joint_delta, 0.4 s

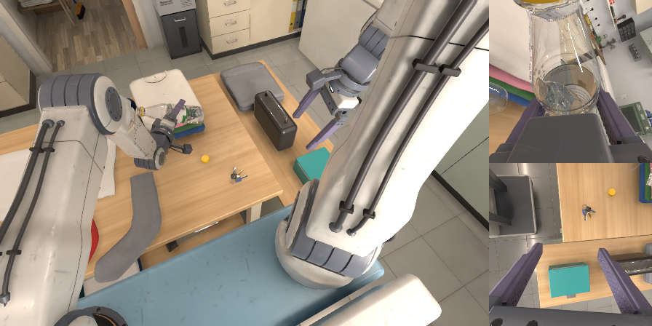R joints 46 7 135 26 47 33, 517 -319 1219, 17 28 -94, 98 -17 13, 80. L joints -20 74 93 -14 -63 71, 877 -87 1048, 81 -52 -26, -1 -45 89, 59. Torso joints 933. Camera 224 -30 1661, 50 -23 -83, -42 -91 0

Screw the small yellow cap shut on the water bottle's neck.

R383641424484490130500 L502464567463512342497
